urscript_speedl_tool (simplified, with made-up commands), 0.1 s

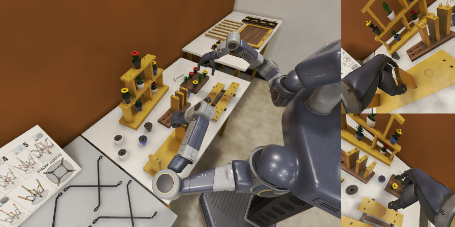R 201 607 890, 1 100 -1, -83 1 56, 53, tips 15 0 125, 15 93 126, 6 43 74, -10 40 66, -21 39 60. L 35 700 537, -1 100 3, 82 3 -57, 41, tips 15 -9 124, 15 -84 126, 6 -45 63, -10 -43 56, -22 -41 51. Base. Camera 846, -2 74 67, 100 2 0

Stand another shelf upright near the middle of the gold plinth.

right: speedl(in_tool([0.184, 0.118, 0.082, 0.02, 0.00, 0.04]), a=5)
right: rq_move(133)
right: set_thumb([0.000, 0.000, 0.000])
right: set_index([0.000, 0.000, 0.000])
right: set_middle([0.005, 0.000, -0.009])
right: set_ring([0.000, 0.000, 0.000])
right: set_little([0.000, 0.000, 0.000])
left: speedl(in_tool([-0.011, -0.025, -0.139, 0.00, 0.00, 0.00]), a=5)
left: rq_move(119)
left: set_thumb([0.000, 0.000, 0.000])
left: set_index([0.000, 0.000, 0.000])
left: set_middle([0.000, -0.004, 0.018])
left: set_ring([0.000, 0.001, 0.017])
left: set_little([0.000, 0.006, 0.017])
set_base([0.000, 0.000, 0.00])
